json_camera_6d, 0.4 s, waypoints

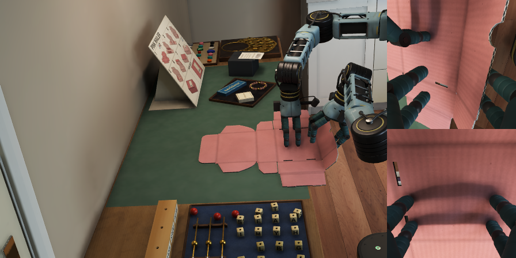R 322 18 1664, 11 88 47, -8 48 -88, 91, tips 19 -54 131, 19 54 131, -19 54 131, -19 -54 131. L 398 31 1543, -31 82 48, 95 27 15, 62, tips 19 42 131, 19 -36 131, -19 -36 131, -19 38 131. Base. Camera 1640, -11 -88 -46
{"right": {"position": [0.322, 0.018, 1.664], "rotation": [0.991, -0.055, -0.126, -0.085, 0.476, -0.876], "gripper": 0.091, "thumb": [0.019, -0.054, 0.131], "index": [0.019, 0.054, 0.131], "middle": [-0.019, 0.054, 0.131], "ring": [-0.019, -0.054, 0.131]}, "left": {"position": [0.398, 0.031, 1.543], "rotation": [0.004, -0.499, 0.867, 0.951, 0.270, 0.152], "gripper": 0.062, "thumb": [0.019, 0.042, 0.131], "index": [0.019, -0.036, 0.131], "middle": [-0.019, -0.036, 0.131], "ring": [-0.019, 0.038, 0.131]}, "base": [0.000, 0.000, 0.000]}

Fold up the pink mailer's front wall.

{"right": {"position": [0.324, 0.024, 1.668], "rotation": [0.991, -0.059, -0.123, -0.079, 0.492, -0.867], "gripper": 0.091, "thumb": [0.019, -0.052, 0.131], "index": [0.019, 0.055, 0.131], "middle": [-0.019, 0.055, 0.131], "ring": [-0.019, -0.056, 0.131]}, "left": {"position": [0.349, 0.018, 1.540], "rotation": [-0.006, -0.499, 0.867, 0.954, 0.256, 0.155], "gripper": 0.028, "thumb": [0.019, 0.025, 0.130], "index": [0.019, -0.019, 0.129], "middle": [-0.019, -0.019, 0.129], "ring": [-0.019, 0.020, 0.128]}, "base": [0.000, 0.000, 0.000]}
